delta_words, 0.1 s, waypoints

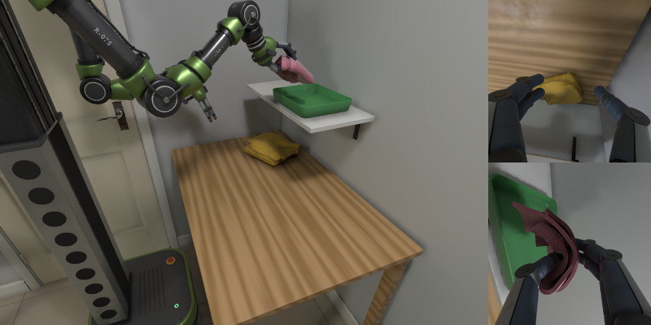R 155 173 958, 80 36 48, 31 -93 19, 5, tips 0 -11 145, 12 11 148, -12 11 147. L -173 440 1154, 38 92 2, -26 9 96, 76, tips 0 47 146, 12 -46 147, -12 -46 146. Base. Camera 1457, -2 52 85, 100 3 0

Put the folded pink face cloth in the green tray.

R right 26 down 1 away 8 tipnear 2 ccw 1 tipleft 3 close 5t500521490i500481492m500483492 L right 0 tipaway 0t500500500i500500500m500500500 B500500500
